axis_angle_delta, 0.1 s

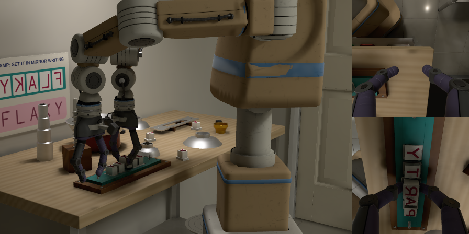R 367 -65 834, 0 1 -100, 78 -62 -1, 21, tips 0 -18 146, 0 20 146. L 442 173 867, 0 0 -100, 58 81 0, 41, tips 0 29 146, 0 -28 146. Base. Camera 310 1441 1280, -6 -98 -21, -100 6 1

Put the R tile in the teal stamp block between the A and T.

right position: 0.0 -0.1 -0.2; rotation: -0.59 -0.36 0.72 0.7; gripper: 0.6; thumb: 0.0 1.1 -0.4; index: 0.0 -1.6 -0.6
left position: 0.0 0.0 0.0; rotation: 0.83 0.56 -0.05 0.1; gripper: 4.1; thumb: 0.0 0.0 0.0; index: 0.0 0.0 0.0
base: 0.0 0.0 0.0
